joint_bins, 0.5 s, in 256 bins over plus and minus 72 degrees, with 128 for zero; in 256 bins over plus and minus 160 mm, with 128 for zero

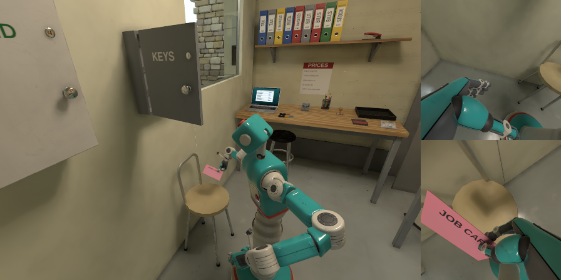R joints -27 25 77 90 79 -94 71, 133 -415 659, 74 57 -36, -7 -46 -88, 0, tips 10 25 82, 16 33 83, 5 35 82, -6 27 41, -14 27 36. L joints 44 101 -44 107 140 -60 9, 289 244 784, -37 -71 -60, -91 14 39, 63, tips 10 8 81, 14 -69 82, 3 -70 83, -8 -70 80, -19 -69 68. Torso joints 156. Camera 500 659 1427, -26 -87 -42, -95 30 -4

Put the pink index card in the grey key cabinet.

127 163 128 156 122 122 131 0 128 128 128 128 128 128 128 128 128 128 128 128 128 128 128 128 128 128 128 128 128 128 255 128 128 128 128 128 128 128 128 128 128 128 128 128 128 128 128
